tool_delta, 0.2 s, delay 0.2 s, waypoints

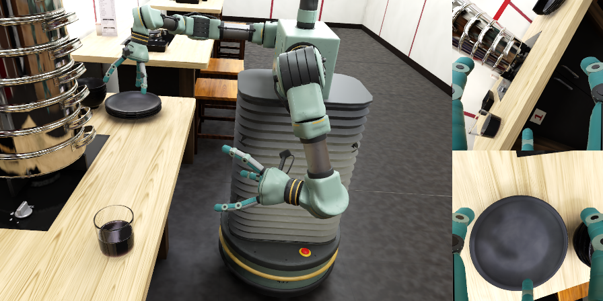R -324 480 1277, -23 94 -26, -75 0 67, 142, tips 0 -82 147, 71 41 147, -71 41 147. L 40 515 760, -87 12 48, 49 38 79, 142, tips 0 82 147, 71 -41 147, -71 -41 147. Camera 603, 3 50 87, 100 -5 0

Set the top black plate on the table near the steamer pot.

R501501500500500500458t500550509i476488508m523486508 L500500500500500500500
